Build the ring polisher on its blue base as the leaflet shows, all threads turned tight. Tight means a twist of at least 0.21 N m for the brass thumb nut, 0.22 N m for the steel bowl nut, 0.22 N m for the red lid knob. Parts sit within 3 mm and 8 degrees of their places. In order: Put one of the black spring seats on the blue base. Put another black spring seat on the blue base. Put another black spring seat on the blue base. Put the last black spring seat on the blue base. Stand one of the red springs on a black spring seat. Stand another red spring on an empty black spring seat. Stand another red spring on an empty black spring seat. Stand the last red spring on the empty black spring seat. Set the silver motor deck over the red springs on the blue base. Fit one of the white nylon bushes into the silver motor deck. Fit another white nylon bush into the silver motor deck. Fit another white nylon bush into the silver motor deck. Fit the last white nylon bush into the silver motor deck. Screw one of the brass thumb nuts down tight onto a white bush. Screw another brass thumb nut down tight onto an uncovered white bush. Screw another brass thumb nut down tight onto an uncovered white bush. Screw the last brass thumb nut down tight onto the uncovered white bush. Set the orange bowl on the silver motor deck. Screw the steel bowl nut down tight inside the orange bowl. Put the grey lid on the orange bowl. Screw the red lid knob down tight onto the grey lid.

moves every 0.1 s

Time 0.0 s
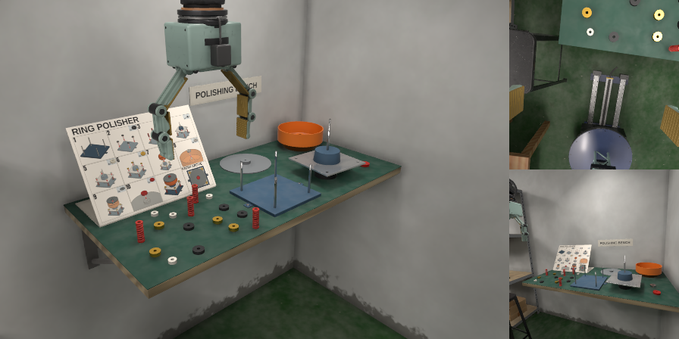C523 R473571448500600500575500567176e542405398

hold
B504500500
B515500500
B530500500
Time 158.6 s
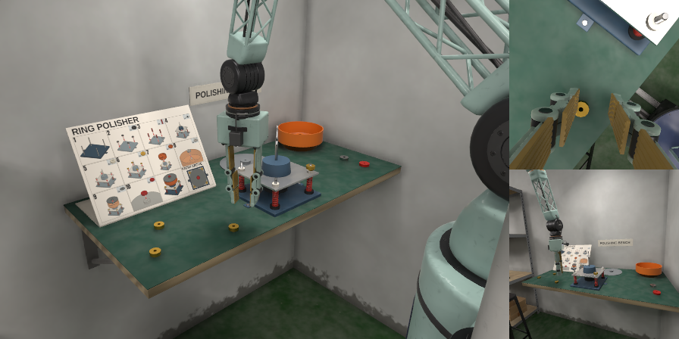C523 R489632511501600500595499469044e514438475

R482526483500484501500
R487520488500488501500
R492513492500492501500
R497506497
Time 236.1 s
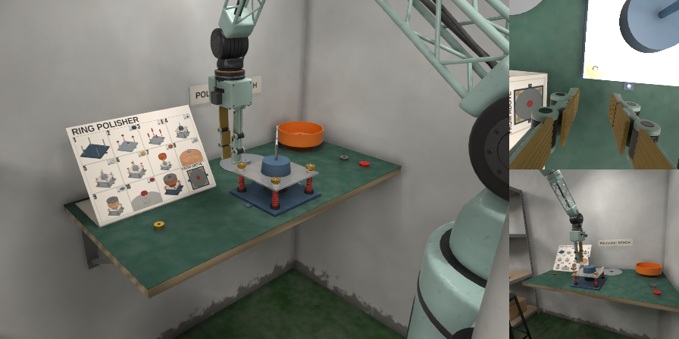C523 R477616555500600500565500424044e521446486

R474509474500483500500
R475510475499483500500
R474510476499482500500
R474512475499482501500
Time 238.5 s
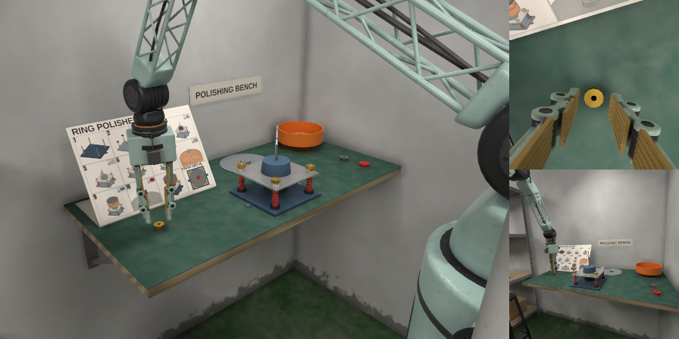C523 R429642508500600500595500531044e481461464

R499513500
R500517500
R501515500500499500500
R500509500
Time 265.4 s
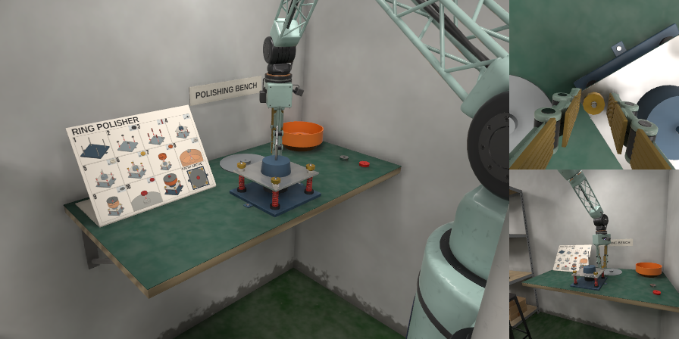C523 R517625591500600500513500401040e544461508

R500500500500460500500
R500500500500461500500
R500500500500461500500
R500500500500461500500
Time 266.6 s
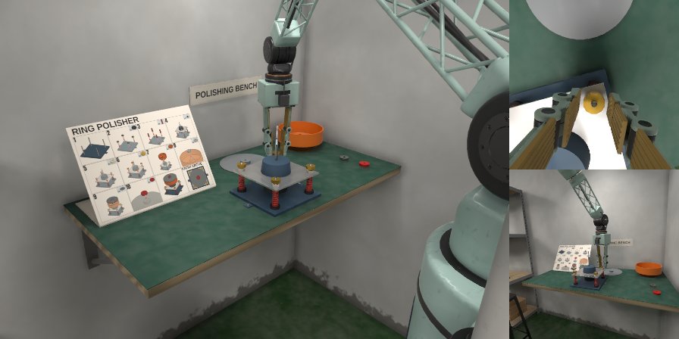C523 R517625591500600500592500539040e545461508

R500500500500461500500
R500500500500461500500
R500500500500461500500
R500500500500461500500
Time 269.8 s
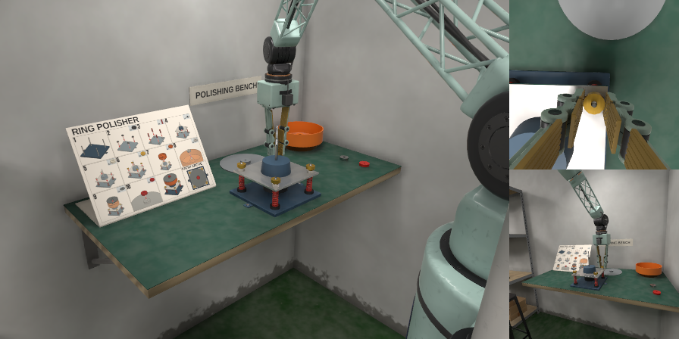C523 R517625591500600500586500551029e544461508

R500500500500539500500
R500500500500539500500
R500500500500540500500
R500500500500538500500
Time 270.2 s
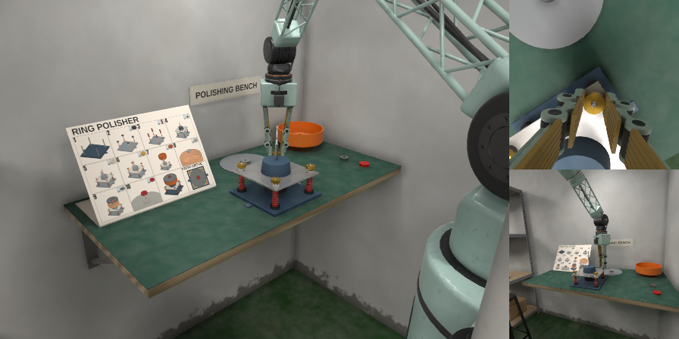C523 R517625591500600500600500493029e545461508

R500500500500531500500
R500500500500523500500
R500500500500512500500
hold
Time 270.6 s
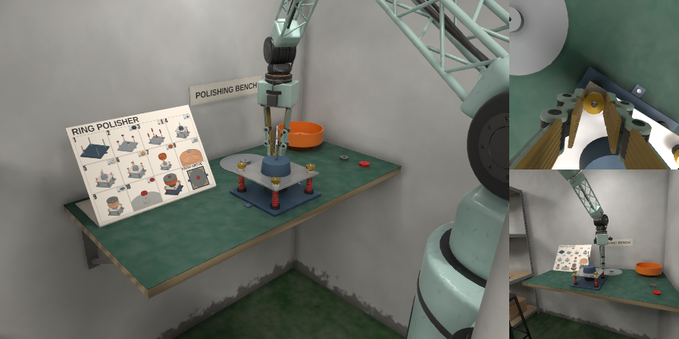C523 R517625591500600500591500459029e545461508

hold
R500500500500508500500
R500500500500517500500
R500500500500525500500
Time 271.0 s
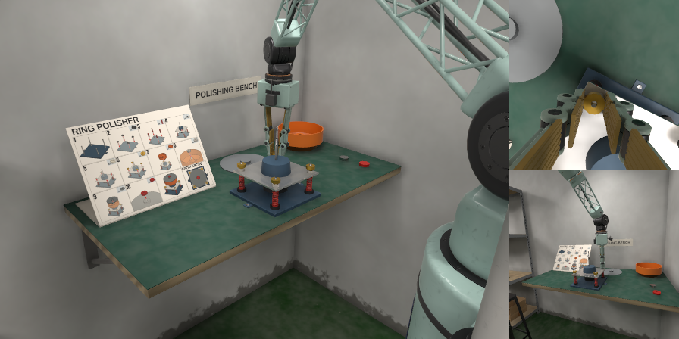C523 R517625591500600500585500447029e545461508

R500500500500529500500
R500500500500523500500
R500500500500515500500
R500500500500511500500
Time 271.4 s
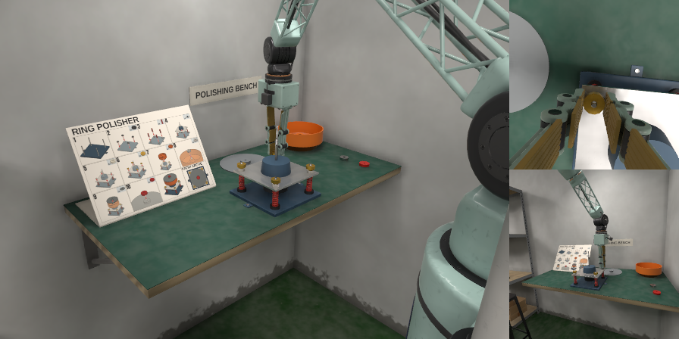C523 R517625591500600500562500422029e545461508

R500500500500511500500
R500500500500511500500
R500500500500511500500
R500500500500500500500
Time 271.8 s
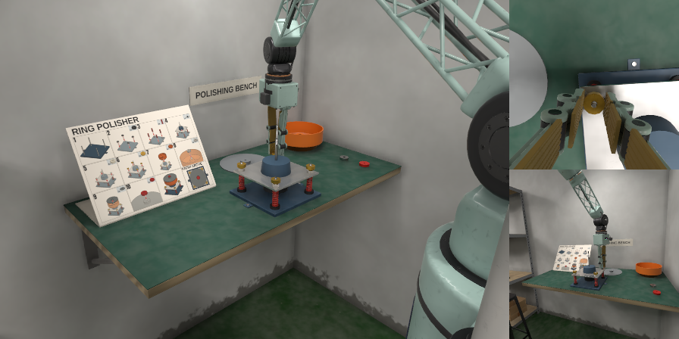C523 R517625591500600500549501413029e545461508

hold
hold
hold
hold
R500500500500502500500
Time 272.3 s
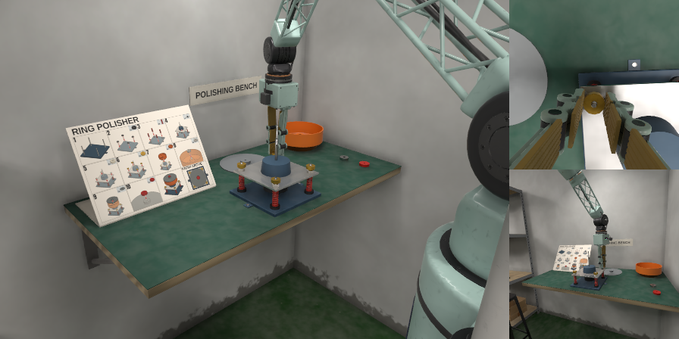C523 R517625591500600500552501414029e545461508

R500500500500516500500
R500500500500531500500
R500500500499538500500
R500500500499537500500
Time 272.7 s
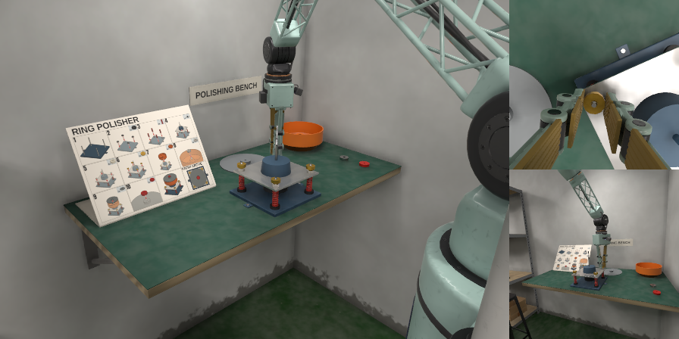C523 R517625591500600499509499400029e544461508

R500500500500523500500
R500500500501508500500
R500500500
hold
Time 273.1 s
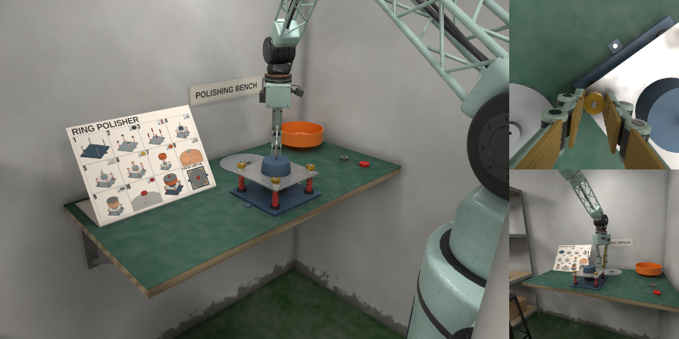C523 R517625591500600500496500400028e544461508

R500500500500503500500
R500500500500517500500
R500500500500531500500
R500500500500537500500
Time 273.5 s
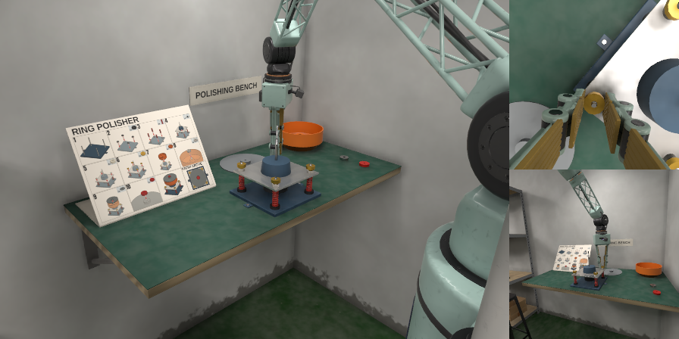C523 R517625591500600500465500406027e544461508

R500500500500537500504
R500500500500524500500
hold
hold
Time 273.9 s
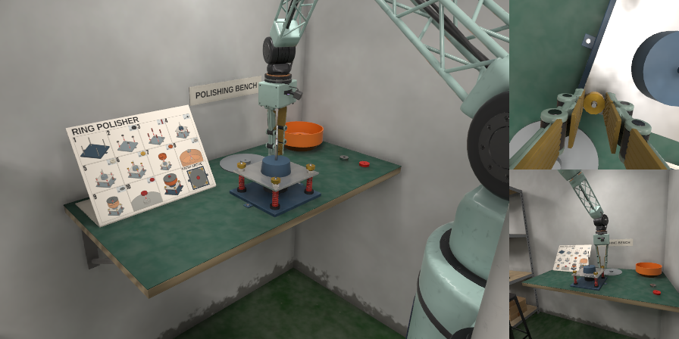C523 R517625591500600500441500419029e544461508

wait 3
R500500500500502500515
hold
R500500500500501500500
hold
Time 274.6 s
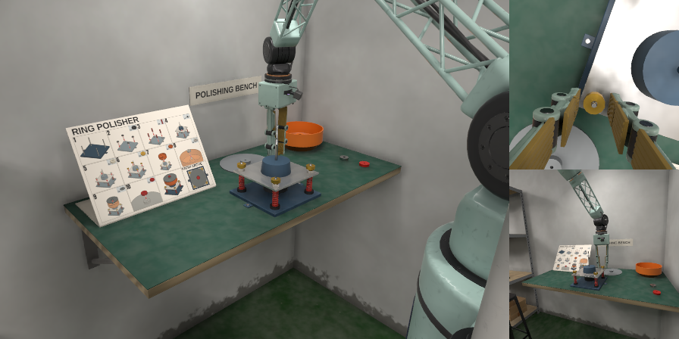C523 R517625591500600500441500419044e544461508

hold
hold
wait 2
R500494500
R501487500500500500486
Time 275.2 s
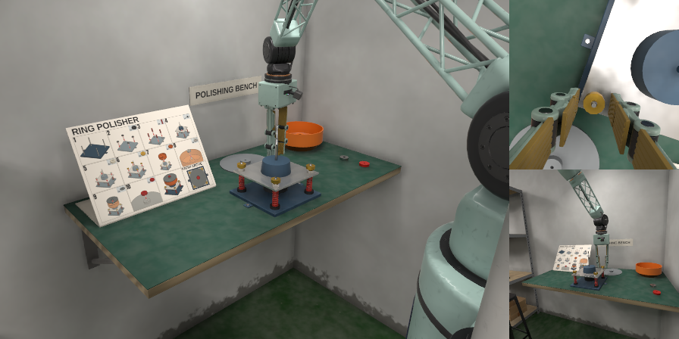C523 R517624591500600500440500420044e544460507

R502479500500498500500
R505476503500495500500
R515480509500490500500
R525487515500485500500
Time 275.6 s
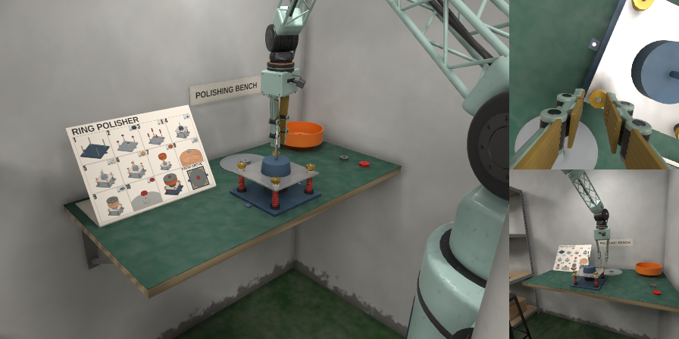C523 R520615592500600501447501415030e547455505

R531493519499483500500
R533496520499483500500
R533499520500482500500
R533500520501482500500
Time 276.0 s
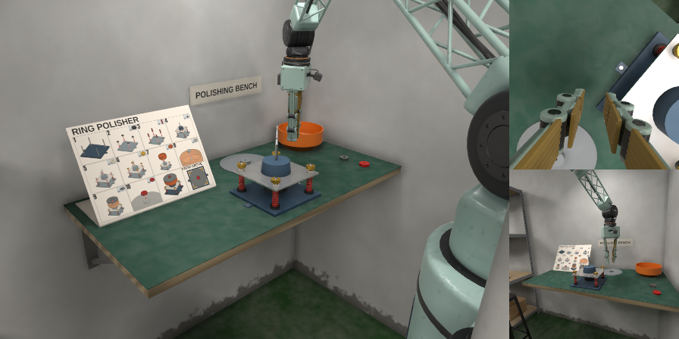C523 R534613601499600500472499404030e557457509

R533501519501483500500
R534502520500482499500
R534503520500482499500
R532503519501483500500
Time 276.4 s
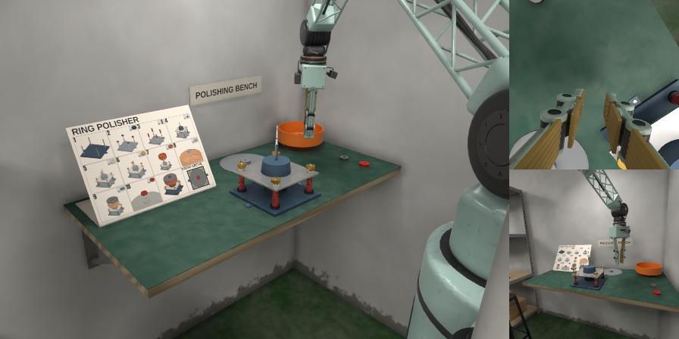C523 R549613609499600499499499400030e565462514

R533504519501483500500
R533504520501482499500
R533504520501482499500
R532505519501482499500
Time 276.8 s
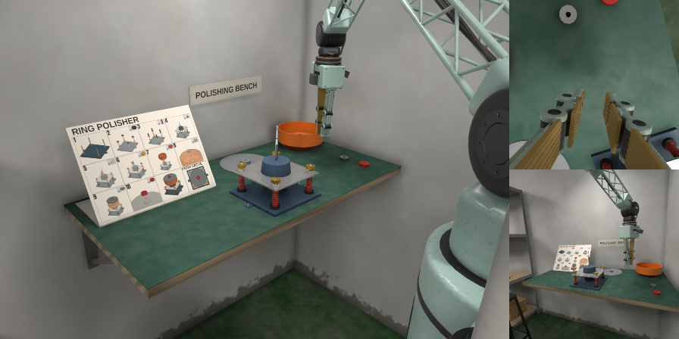C523 R563615618499600499527499404030e574469518

R533506519501482500500
R532506520501483500500
R533507519501483499500
R532507519502482499500
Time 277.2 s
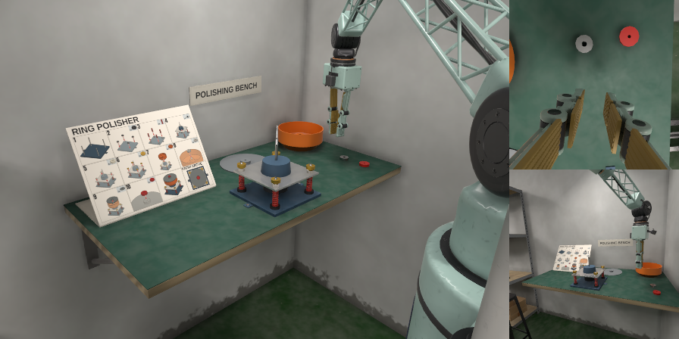C523 R578617626500600499552499415030e583477523

R532508519501482500500
R532508519501483500500
R532510519501483500500
R529509518502484499500
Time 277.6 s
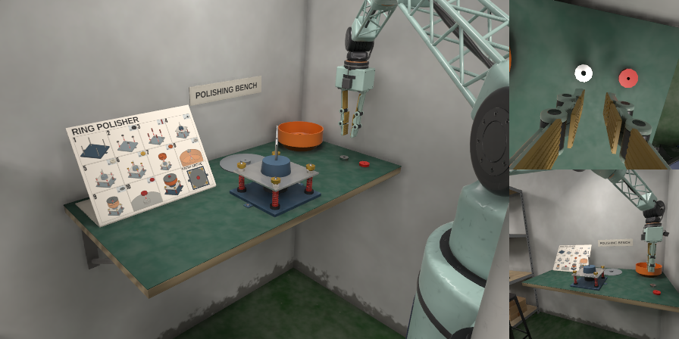C523 R592621634499600499573500432030e591489528

R522508514502488499500
R514505508501492499500
R506502504
hold
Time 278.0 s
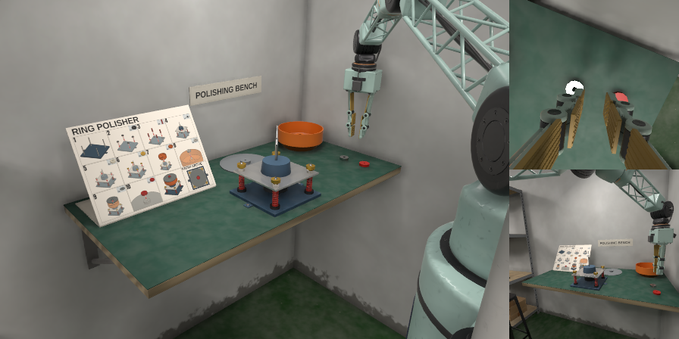C523 R599623639500600499582500443030e595495530

hold
R500500500
B501500500
B507500500
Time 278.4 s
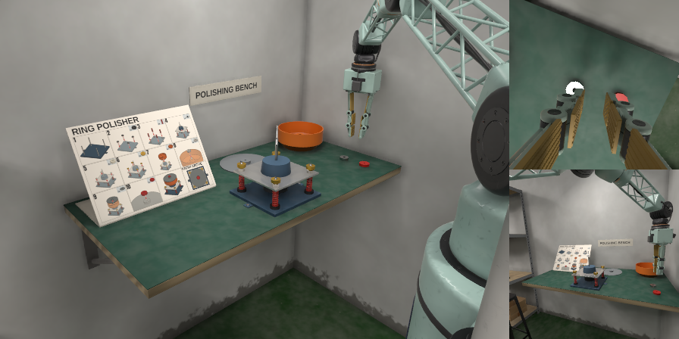C523 R599623639500600500582500442030e595494529

B520500500
B534500500
B545500500
B552500500
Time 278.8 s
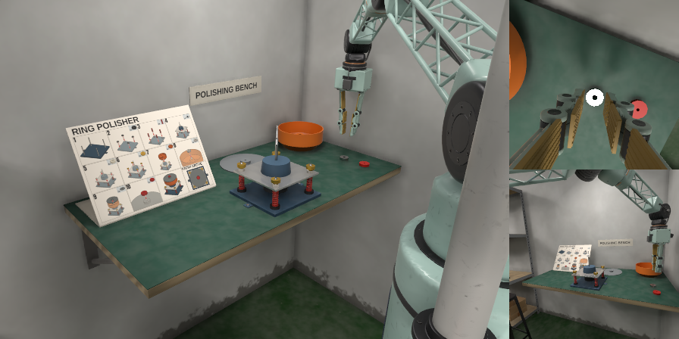C523 R590623648500600500582500442030e586494539

B556500500
B555500500
B549500500
B541500500
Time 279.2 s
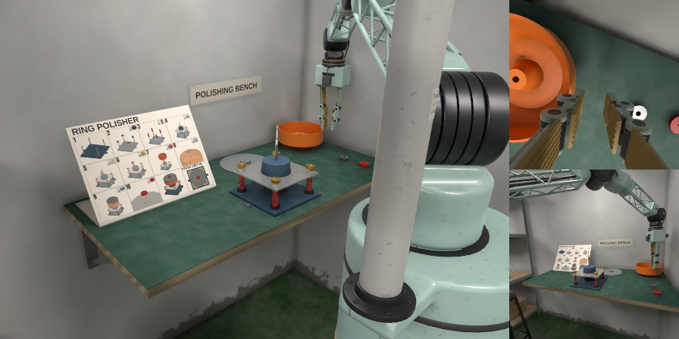C523 R574623666500600500582499442030e570494557

B529500500
B515500500
hold
hold
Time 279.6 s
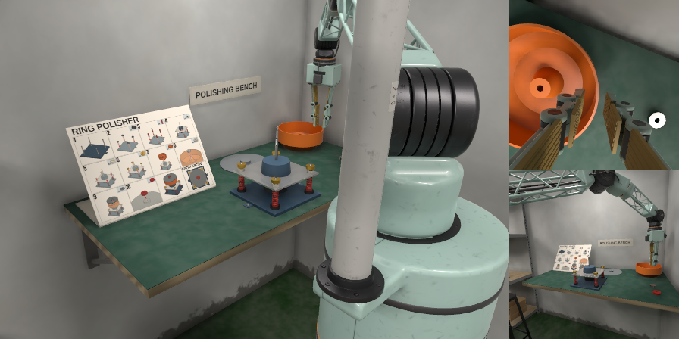C523 R568623672501600499582499442030e564495563

hold
hold
hold
hold
R500504498
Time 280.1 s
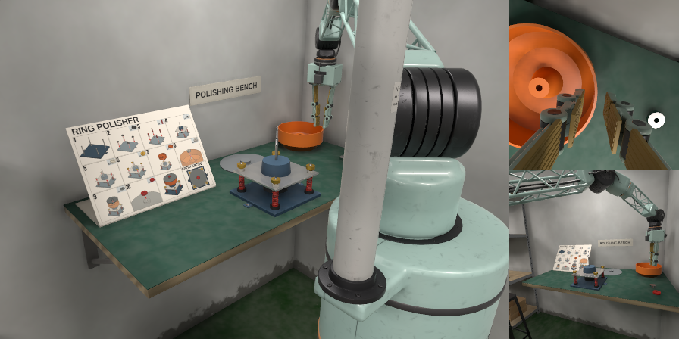C523 R569623672500600500582500442030e565494563

R499510497
R499518497
R500523498
R500525499
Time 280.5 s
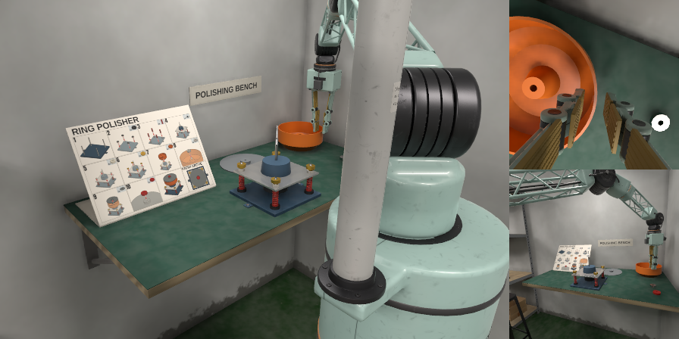C523 R569630671500600500582499442030e565497564

R500523500
R500517501
R500512500
R500505500
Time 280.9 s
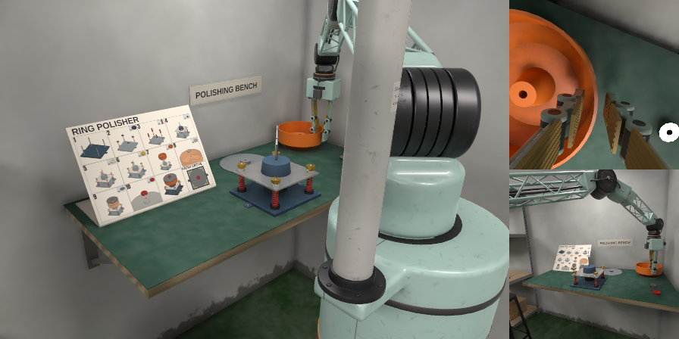C523 R569638671500600499582499442030e565502565

hold
hold
R500499500500500500470
hold
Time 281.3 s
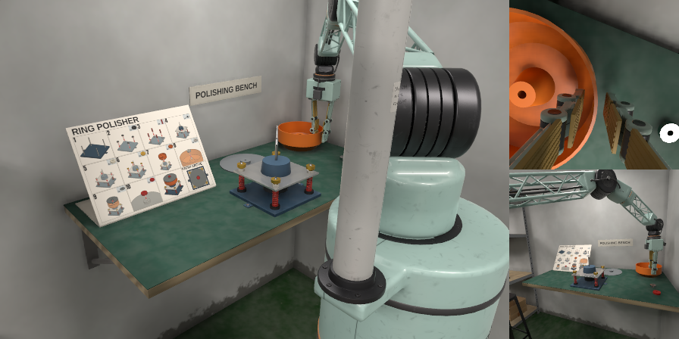C523 R569639671500600500582500442030e565502565

hold
hold
hold
hold
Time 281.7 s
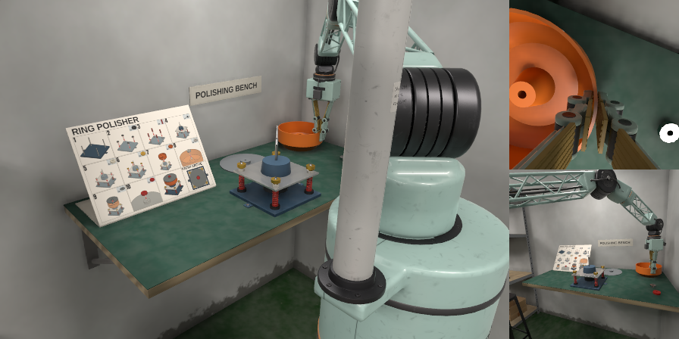C523 R569639671500600500582500442006e565502565

hold
hold
R499497497
R498492494
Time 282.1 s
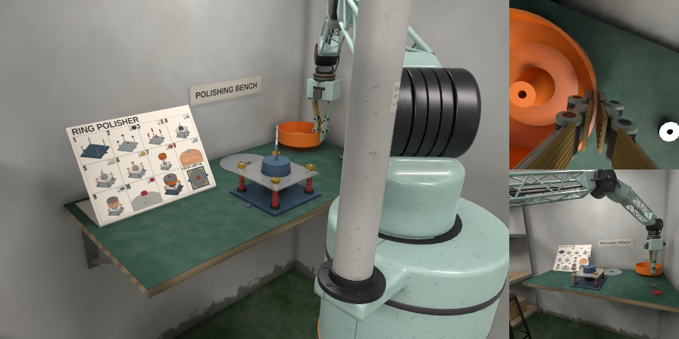C523 R568638670500600500581500442005e565501565

R496483487
R494475480
R493466472
R491461466500500502500
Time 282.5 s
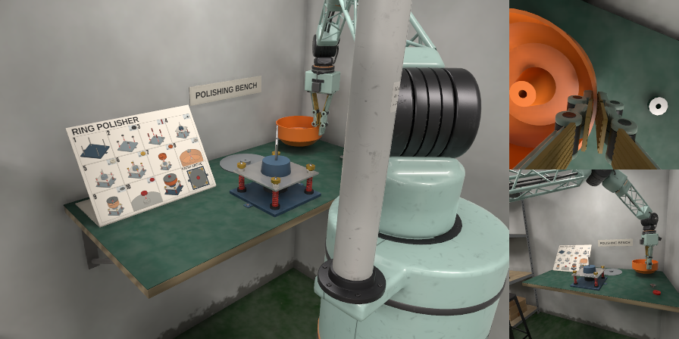C523 R566627660501600501582500442005e563484560

R490461462
R490462460
R490464459
R489465457
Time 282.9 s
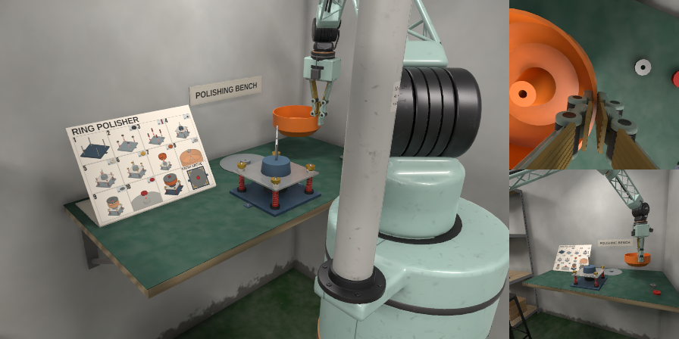C523 R561611643501600502582501442005e560459548

R488466456
R488468456
R488469456
R488470455498500502500
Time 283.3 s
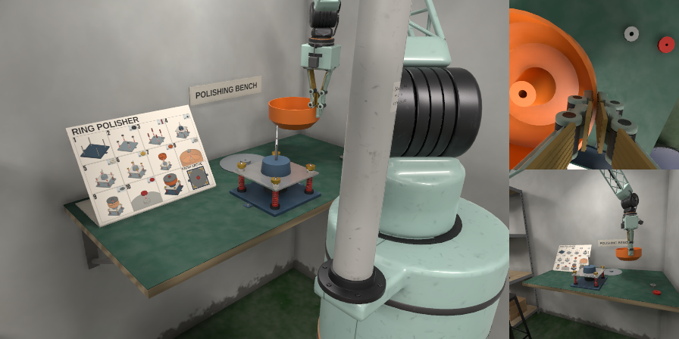C523 R555598623501600502582501442005e557439534

R488470454
R488471453
R487473453
R487474453
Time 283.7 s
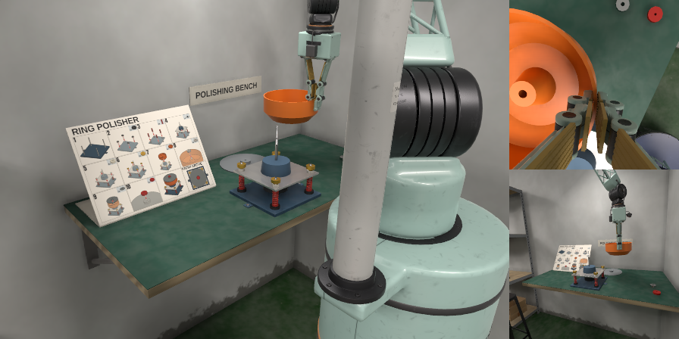C523 R550586603500600503582502442005e554422517

R488475452
R487476452
R486477451
R486479451
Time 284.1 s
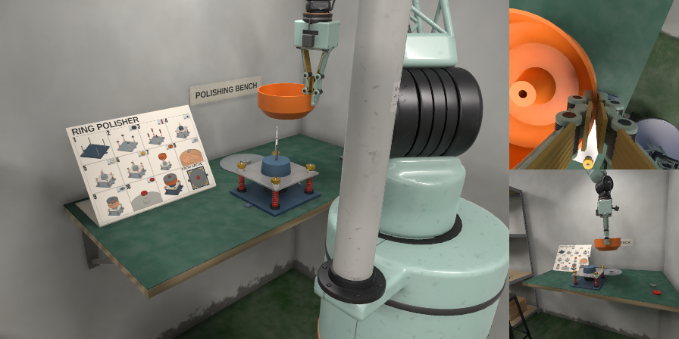C523 R544577581500600502582501442005e551408500

R487481450498500502500
R487483450
R487486450
R487491452
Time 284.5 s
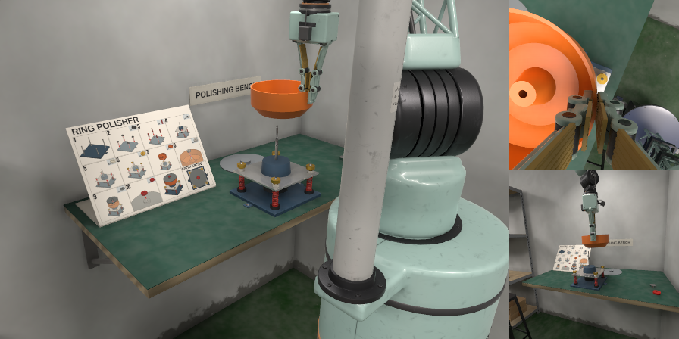C523 R538570559500600503582502442005e549398482

R489499460
R492507471
R495511485499500502500
R498510494
